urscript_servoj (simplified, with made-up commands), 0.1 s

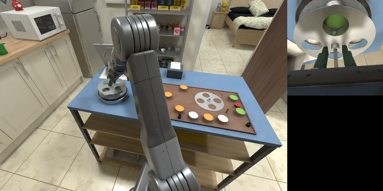R joints -47 42 69 24 47 130, 491 483 104, 4 49 -87, -100 9 0, 32. Torso joints 406. Base. Camera -90 34 616, 70 28 -66, 37 -93 0
servoj([-0.8288, 0.7284, 1.2108, 0.4228, 0.8217, 2.2625])
rq_move(181)
set_torso([0.406])
set_base([0.000, 0.000, 0.0000])

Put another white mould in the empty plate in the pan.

servoj([-0.7974, 0.6802, 1.2220, 0.4082, 0.9000, 2.2165])
set_base([0.000, 0.000, 0.0001])
